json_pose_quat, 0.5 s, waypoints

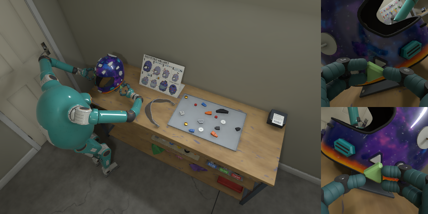R 502 21 899, -5 100 4, 85 2 53, 21, tips 0 -21 129, 12 17 131, -12 17 131. L 425 329 926, 44 -90 0, -74 -36 -57, 21, tips 0 20 130, 12 -18 131, -12 -18 130. Base. Camera -122 -1168 2211, 42 45 -79, 69 -72 -5
{"right": {"position": [0.502, 0.021, 0.899], "rotation": [0.365, -0.321, -0.612, -0.624], "gripper": 0.021, "thumb": [0.000, -0.021, 0.129], "index": [0.012, 0.017, 0.131], "middle": [-0.012, 0.017, 0.131]}, "left": {"position": [0.425, 0.329, 0.926], "rotation": [0.181, 0.462, -0.536, 0.683], "gripper": 0.021, "thumb": [0.000, 0.020, 0.130], "index": [0.012, -0.018, 0.131], "middle": [-0.012, -0.018, 0.130]}, "base": [0.000, 0.000, 0.000]}

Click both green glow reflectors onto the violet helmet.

{"right": {"position": [0.506, 0.028, 0.905], "rotation": [0.372, -0.324, -0.586, -0.643], "gripper": 0.006, "thumb": [0.000, -0.007, 0.120], "index": [0.012, 0.004, 0.123], "middle": [-0.012, 0.007, 0.126]}, "left": {"position": [0.426, 0.323, 0.914], "rotation": [0.199, 0.477, -0.508, 0.689], "gripper": 0.006, "thumb": [0.000, 0.006, 0.122], "index": [0.012, -0.007, 0.125], "middle": [-0.012, -0.006, 0.125]}}
